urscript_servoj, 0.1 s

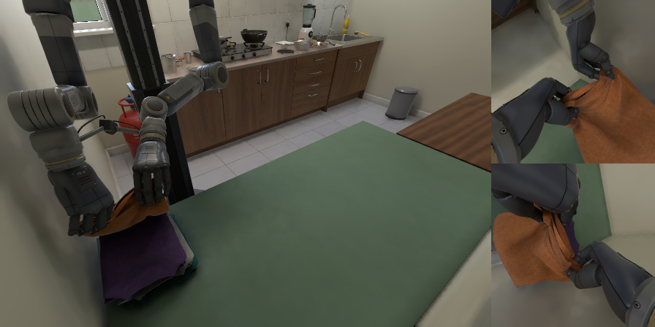R joints 19 26 -15 79 4 -83 -41, 520 -295 972, -18 -41 -89, 82 44 -37, 0, tips 21 46 121, 18 61 126, 5 56 125, -13 51 122, -28 53 109. L joints -25 24 -37 64 -41 -38 74, 513 -178 963, 39 -26 -89, -86 24 -45, 0, tips 15 -43 123, 24 -57 126, 5 -58 127, -12 -50 122, -28 -52 109. Torso joints 770. Base. Camera 958 -175 1354, -67 42 -61, 54 84 -2
servoj([0.3323, 0.4487, -0.2534, 1.3814, 0.0733, -1.4543, -0.7078]) # right
rq_move(255) # right
set_thumb([0.021, 0.046, 0.121]) # right
set_index([0.018, 0.061, 0.126]) # right
set_middle([0.005, 0.056, 0.125]) # right
set_ring([-0.013, 0.051, 0.122]) # right
set_little([-0.028, 0.053, 0.109]) # right
servoj([-0.4363, 0.4220, -0.6479, 1.1095, -0.7217, -0.6717, 1.2920]) # left
rq_move(255) # left
set_thumb([0.015, -0.043, 0.123]) # left
set_index([0.024, -0.057, 0.126]) # left
set_middle([0.005, -0.058, 0.127]) # left
set_ring([-0.012, -0.050, 0.122]) # left
set_little([-0.028, -0.052, 0.109]) # left
set_torso([0.770])
set_base([0.000, 0.000, 0.0000])

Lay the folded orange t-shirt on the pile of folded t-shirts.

servoj([0.3224, 0.4811, -0.2554, 1.3161, 0.0785, -1.4348, -0.7104]) # right
set_thumb([0.021, 0.075, 0.103]) # right
set_index([0.020, 0.034, 0.114]) # right
set_middle([0.005, 0.045, 0.119]) # right
servoj([-0.4431, 0.4490, -0.6395, 1.0624, -0.7044, -0.6577, 1.3039]) # left
set_thumb([0.021, -0.078, 0.102]) # left
set_index([0.019, -0.035, 0.115]) # left
set_middle([0.005, -0.042, 0.119]) # left
set_base([0.000, 0.000, -0.0001])
